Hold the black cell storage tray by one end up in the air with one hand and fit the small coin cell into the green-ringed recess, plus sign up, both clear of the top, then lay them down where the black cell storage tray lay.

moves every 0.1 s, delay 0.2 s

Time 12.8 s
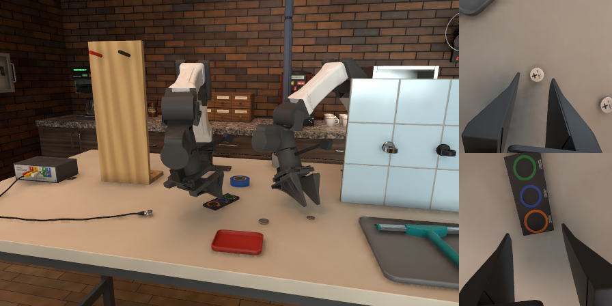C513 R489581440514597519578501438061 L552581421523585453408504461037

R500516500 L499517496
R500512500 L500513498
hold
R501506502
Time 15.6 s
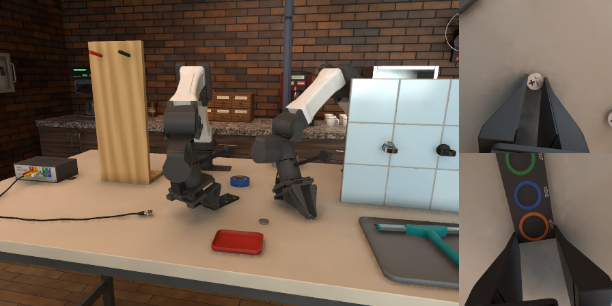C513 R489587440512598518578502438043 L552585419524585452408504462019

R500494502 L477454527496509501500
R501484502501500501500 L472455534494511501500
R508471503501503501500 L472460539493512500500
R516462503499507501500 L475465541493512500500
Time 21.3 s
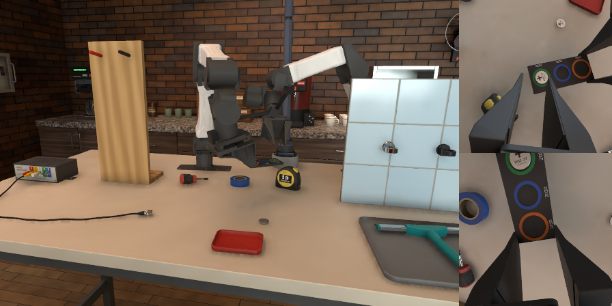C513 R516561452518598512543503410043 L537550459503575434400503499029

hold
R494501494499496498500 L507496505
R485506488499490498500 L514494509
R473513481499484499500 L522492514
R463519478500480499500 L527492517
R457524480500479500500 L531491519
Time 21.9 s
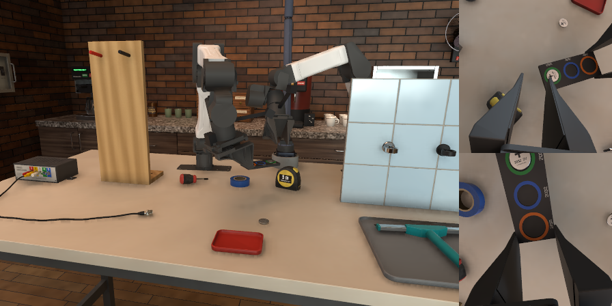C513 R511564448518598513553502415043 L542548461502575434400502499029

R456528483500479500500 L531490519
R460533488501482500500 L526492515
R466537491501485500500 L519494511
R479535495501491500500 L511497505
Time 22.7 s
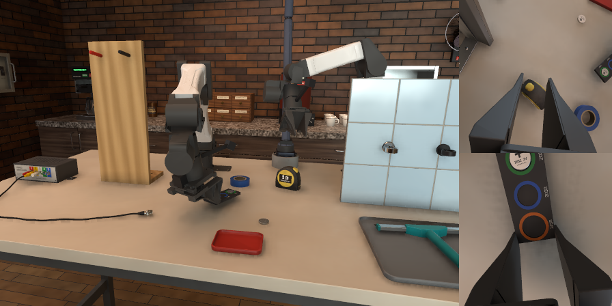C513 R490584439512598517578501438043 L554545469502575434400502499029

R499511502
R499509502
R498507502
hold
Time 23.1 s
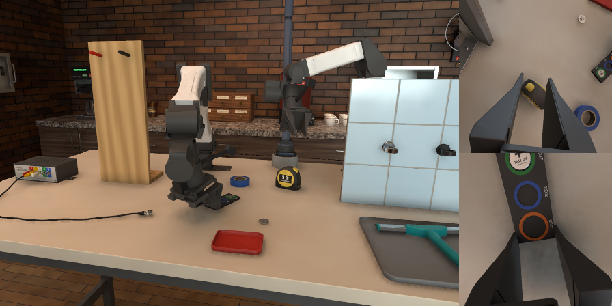C513 R490587440512598518578501438043 L554545469502575434400502499029

hold
R499505501501500500518
R499504501
hold
R498502501
R498493501
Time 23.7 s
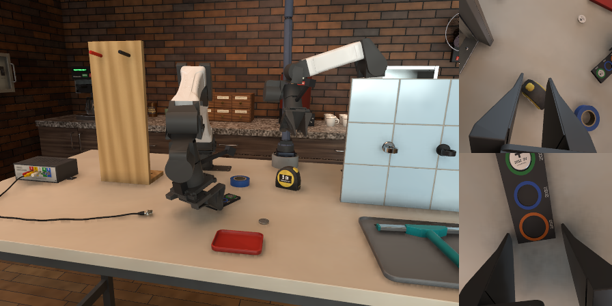C513 R490587440513598518578501438061 L554545469502575434400502499029

R500481503
R502464504
R503453505
R504455505
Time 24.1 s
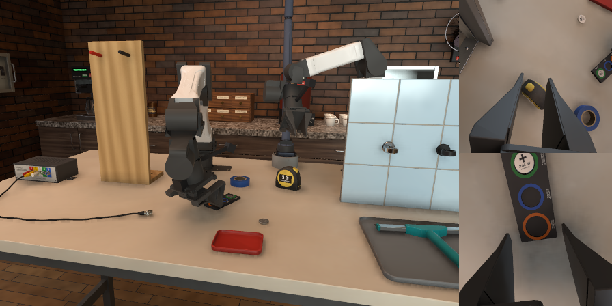C513 R490583441513597520578502438061 L554545469502575434400502499029

R505466505
R504481504
hold
hold
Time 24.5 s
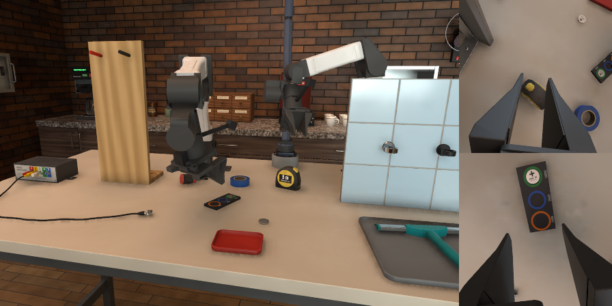C513 R491569443512597519578502438061 L554545469502575434400502499029

hold
R502496499
hold
hold
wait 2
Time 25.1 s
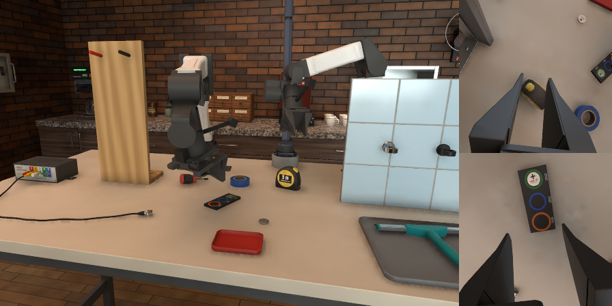C513 R492569443512597519578502438061 L554545469502575434400502499029

hold
hold
hold
hold
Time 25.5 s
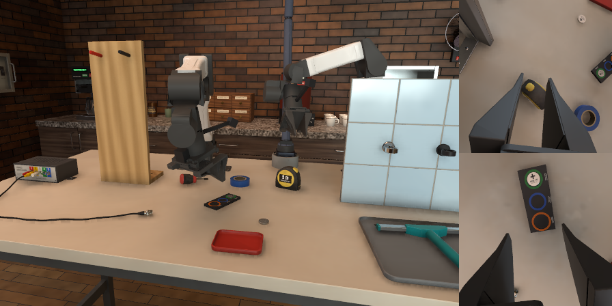C513 R492568443512597519578502438061 L554545469502575434400502499029

hold
hold
hold
hold
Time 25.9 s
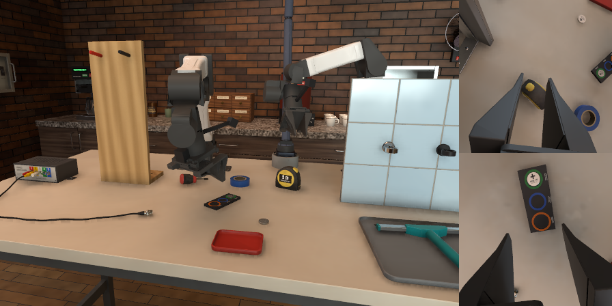C513 R492568443512597519578502438061 L554545469502575434400502499029

done
